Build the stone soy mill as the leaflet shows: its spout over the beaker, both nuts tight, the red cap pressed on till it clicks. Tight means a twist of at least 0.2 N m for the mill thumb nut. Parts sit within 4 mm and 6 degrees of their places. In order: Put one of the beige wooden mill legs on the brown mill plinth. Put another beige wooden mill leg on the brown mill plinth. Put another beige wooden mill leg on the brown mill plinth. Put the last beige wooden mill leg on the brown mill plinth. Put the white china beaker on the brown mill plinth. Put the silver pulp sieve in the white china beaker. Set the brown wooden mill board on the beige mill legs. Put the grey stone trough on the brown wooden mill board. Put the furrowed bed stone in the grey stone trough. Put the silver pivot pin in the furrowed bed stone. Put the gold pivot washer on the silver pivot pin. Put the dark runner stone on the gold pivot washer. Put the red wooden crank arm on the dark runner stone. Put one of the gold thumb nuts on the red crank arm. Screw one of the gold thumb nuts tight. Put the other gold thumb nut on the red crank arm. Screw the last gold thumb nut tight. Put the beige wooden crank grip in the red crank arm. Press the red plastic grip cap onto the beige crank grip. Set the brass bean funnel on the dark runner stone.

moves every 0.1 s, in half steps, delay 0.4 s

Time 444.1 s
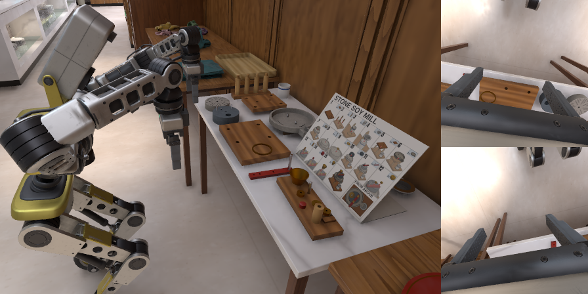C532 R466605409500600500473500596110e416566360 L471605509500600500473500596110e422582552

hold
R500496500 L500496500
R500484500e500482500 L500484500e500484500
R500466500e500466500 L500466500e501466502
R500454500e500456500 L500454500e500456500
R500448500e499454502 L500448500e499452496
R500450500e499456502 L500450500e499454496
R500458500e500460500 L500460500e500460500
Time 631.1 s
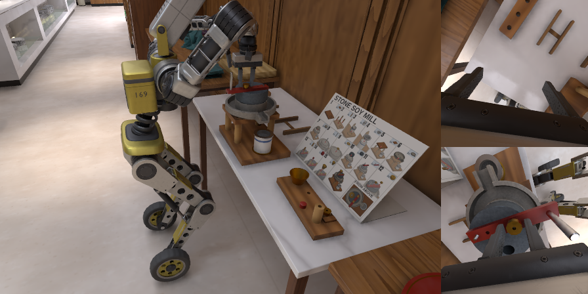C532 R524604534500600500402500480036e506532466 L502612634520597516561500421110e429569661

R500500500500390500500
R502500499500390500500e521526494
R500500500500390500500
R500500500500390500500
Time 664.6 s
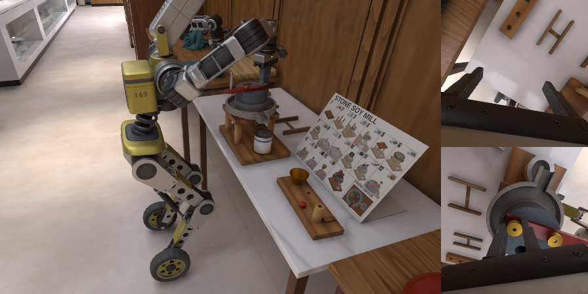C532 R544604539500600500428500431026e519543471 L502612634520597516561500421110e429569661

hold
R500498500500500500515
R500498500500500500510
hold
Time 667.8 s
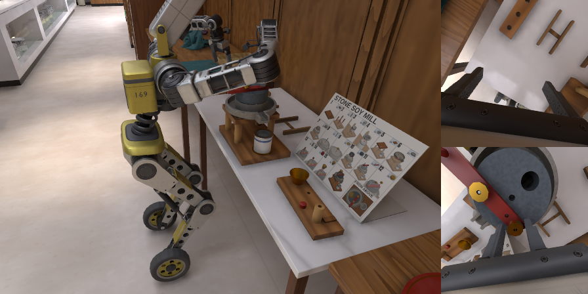C532 R543604539500600500508500600036e531564469 L502612634520597516561500421110e429569661

R500500500500436500500
R500500500500478500464
hold
hold
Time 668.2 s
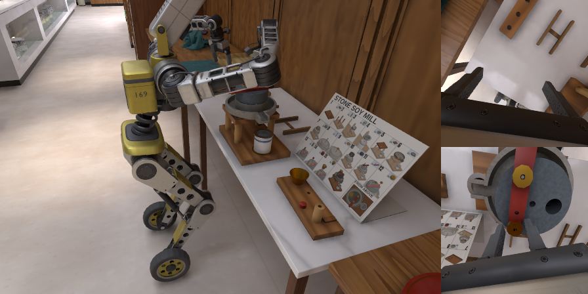C532 R543604539500600500431500572036e532567470 L502612634520597516561500421110e429569661

hold
R500500500500508500500
R500500500500546500500e495486497
R500500500500586500500
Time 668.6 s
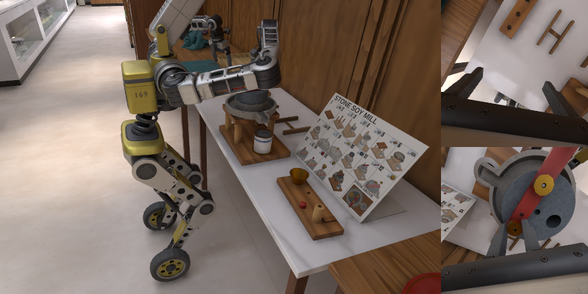C532 R543604539500600500413500549027e533569470 L502612634520597516561500421110e429569661

R500500500500604500500
R500500500500608500500
R500500500499608498500
R500500500499608498500e491478498
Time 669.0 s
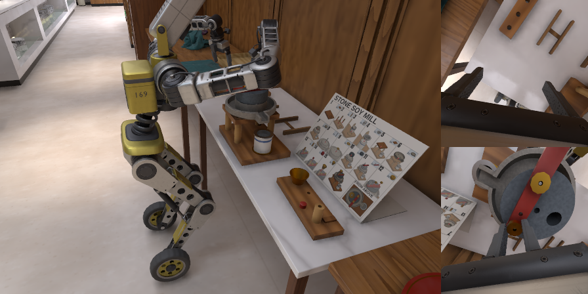C532 R543604539500600500421500562026e532568470 L502612634520597516561500421110e429569661

R500500500500608500500
R500500500500608500500
R500500500500608500500
R500500500500608500500e492478500
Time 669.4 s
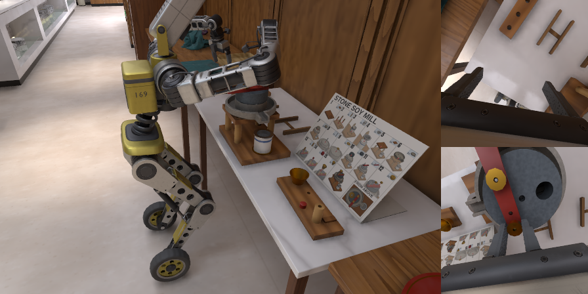C532 R543604539500600500490500600026e531565470 L502612634520597516561500421110e429569661

R501500502500608500500
R499500502500608500500
R501500502500608500500
R500500500500608500500e488478501
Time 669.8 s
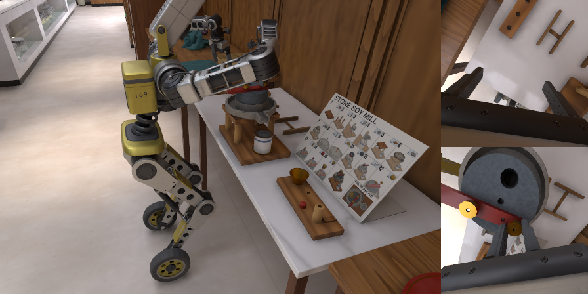C532 R543604539500600500566500575026e530561469 L502612634520597516561500421110e429569661

R500500500500608500500
R500500500500606500500
R501500502500606500500
R501500502500608500500
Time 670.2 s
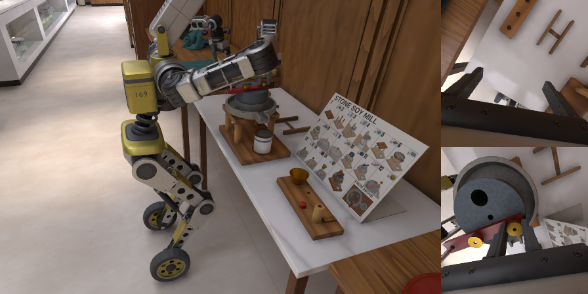C532 R543604539500600500600500502026e528557469 L502612634520597516561500421110e429569661

R500500500500608500500e484472502
R500500500500608500500
R498500501499608498500
R500500500500608500500
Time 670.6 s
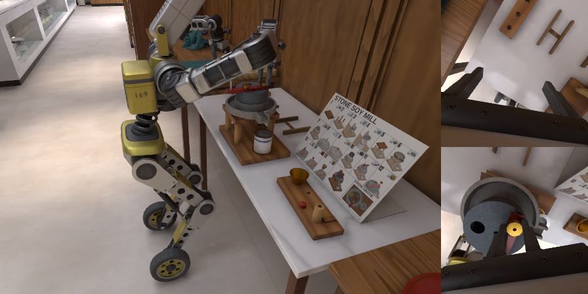C532 R543604539500600500570500429026e526553470 L502612634520597516561500421110e429569661

R500500500500608500500
R500500500500608500500
R500500500500608500500e480470509
R500500500500608500500
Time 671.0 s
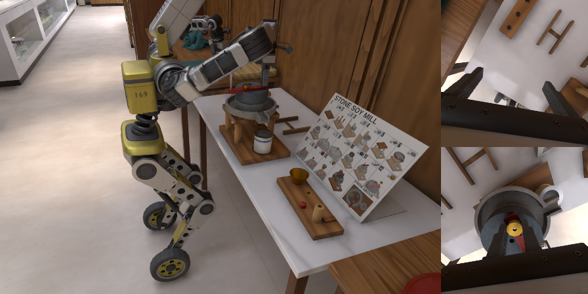C532 R544604539500600500495500400026e522547470 L502612634520597516561500421110e429569661

R498498501500608500500
R500498500500600500500
R500498500500562500500
hold
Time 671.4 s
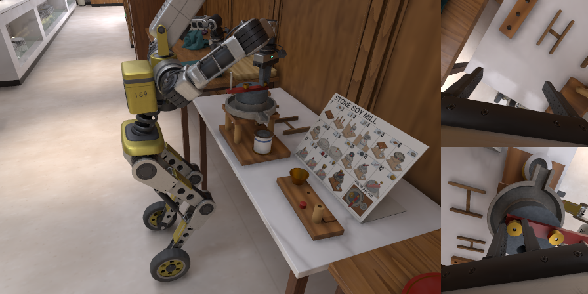C532 R544604539500600500423500436026e519542472 L502612634520597516561500421110e429569661

hold
R500498500500500500500
hold
R500498500500500500514
